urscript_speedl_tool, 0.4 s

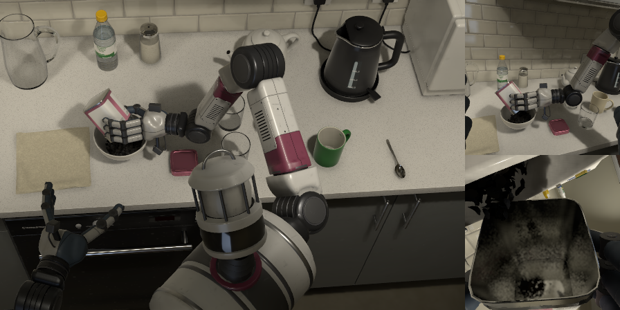R -231 1565 1145, -98 13 14, -18 -34 -92, 68, tips 0 -47 145, 23 39 147, 0 39 147, -23 39 147. L -239 1310 743, 23 7 97, 97 -2 -23, 126, tips 0 76 145, 23 -74 147, 0 -74 147, -23 -74 147. Camera 1695, 5 83 55, 100 -5 0

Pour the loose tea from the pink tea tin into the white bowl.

speedl(in_tool([0.001, 0.001, -0.003, -0.02, -0.04, -0.03]), a=5) # right
rq_move(148) # right
set_thumb([0.000, 0.000, 0.000]) # right
set_index([0.000, 0.000, 0.000]) # right
set_middle([0.000, 0.000, 0.000]) # right
set_ring([0.000, 0.000, 0.000]) # right
speedl(in_tool([0.000, 0.000, 0.000, 0.00, 0.00, 0.00]), a=5) # left
rq_move(0) # left
set_thumb([0.000, 0.000, 0.000]) # left
set_index([0.000, 0.000, 0.000]) # left
set_middle([0.000, 0.000, 0.000]) # left
set_ring([0.000, 0.000, 0.000]) # left
